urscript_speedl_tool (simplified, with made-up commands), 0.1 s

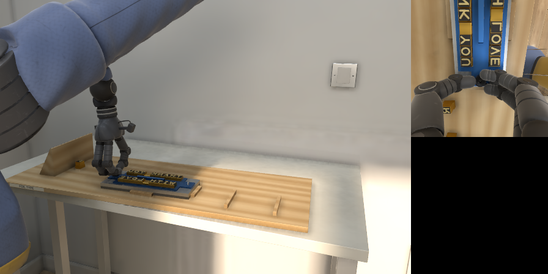R -275 399 1065, 11 99 -3, -33 1 -94, 11, tips 0 -19 158, 15 10 161, -15 20 160. Base. Camera 447, 0 26 97, 100 -1 0

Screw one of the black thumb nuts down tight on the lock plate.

speedl(in_tool([0.003, 0.005, 0.000, 0.01, 0.00, 1.82]), a=5)
rq_move(255)
set_thumb([0.000, 0.000, 0.000])
set_index([0.000, 0.000, 0.000])
set_middle([0.000, 0.000, 0.000])
set_base([0.000, 0.000, 0.00])
